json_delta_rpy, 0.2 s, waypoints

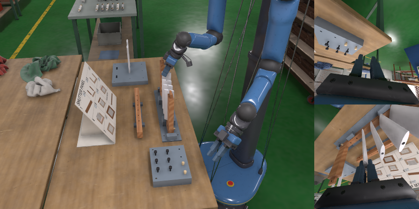R 408 -157 251, 30 -30 -91, 70 71 0, 11. L 453 375 141, 66 7 -75, -10 99 0, 24. Base. Camera 986 1000 982, -34 -74 -59, -90 43 -2

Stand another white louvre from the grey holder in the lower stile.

{"right": {"position": {"x": -0.1, "y": -0.5, "z": -1.6}, "grip": 0.00}, "left": {"position": {"x": 0.3, "y": -0.2, "z": 0.0}}, "base": {"forward": -0.1, "left": -0.1, "turn_left": 0.0}}
